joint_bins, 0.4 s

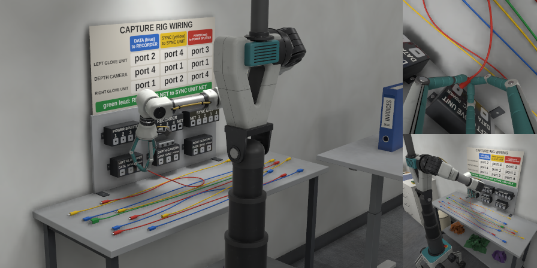R joints 55 26 -83 99 44 -88 -31, 576 -60 82, 21 -9 -97, -22 97 -13, 5, tips 0 -13 197, 4 6 195, -5 5 197. Torso joints 486. Base. Camera -1193 1428 843, 68 -69 -26, -71 -70 1

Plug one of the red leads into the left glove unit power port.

129 127 128 124 127 130 128 16 128 128 128 128 128 128 128 128 128 128 128 128 128
